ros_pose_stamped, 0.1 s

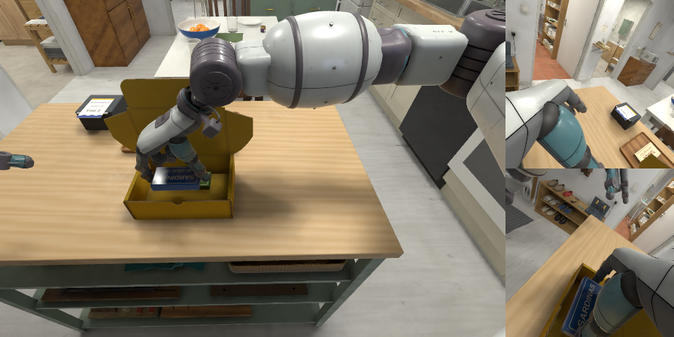R 615 -23 115, 0 -1 -100, 39 92 -1, 72, tips 22 -8 154, 21 114 154, 9 55 79. L 664 242 243, 54 -56 -62, -70 -71 4, 83, tips 21 14 152, 22 -125 154, 8 -54 93. Base. Camera 218 -33 512, 63 -28 -72, -41 -91 0
right_pose: {position: {x: 0.6149, y: -0.0228, z: 0.1146}, orientation: {x: 0.200, y: 0.980, z: -0.005, w: 0.001}}
right_gripper: {position: 0.0723}
right_thumb: {thumb_x: 0.0215, thumb_y: -0.0082, thumb_z: 0.1535}
right_index: {index_x: 0.0211, index_y: 0.1137, index_z: 0.1543}
right_middle: {middle_x: 0.0089, middle_y: 0.0554, middle_z: 0.0787}
left_pose: {position: {x: 0.6641, y: 0.2418, z: 0.2430}, orientation: {x: 0.837, y: -0.333, z: 0.395, w: 0.179}}
left_gripper: {position: 0.0833}
left_thumb: {thumb_x: 0.0214, thumb_y: 0.0138, thumb_z: 0.1518}
left_index: {index_x: 0.0219, index_y: -0.1255, index_z: 0.1541}
left_middle: {middle_x: 0.0082, middle_y: -0.0544, middle_z: 0.0927}
base: {forward: 0.0000, left: 0.0000, turn_left: 0.000}

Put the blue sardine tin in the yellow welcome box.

right_pose: {position: {x: 0.6154, y: -0.0229, z: 0.1128}, orientation: {x: 0.200, y: 0.980, z: -0.004, w: 0.002}}
right_gripper: {position: 0.0570}
right_thumb: {thumb_x: 0.0214, thumb_y: 0.0033, thumb_z: 0.1561}
right_index: {index_x: 0.0219, index_y: 0.0996, index_z: 0.1552}
left_pose: {position: {x: 0.6642, y: 0.2419, z: 0.2433}, orientation: {x: 0.837, y: -0.333, z: 0.395, w: 0.179}}
left_thumb: {thumb_x: 0.0213, thumb_y: 0.0135, thumb_z: 0.1519}
left_index: {index_x: 0.0217, index_y: -0.1295, index_z: 0.1525}
left_middle: {middle_x: 0.0081, middle_y: -0.0549, middle_z: 0.0930}
base: {forward: 0.0001, left: 0.0001, turn_left: 0.000}
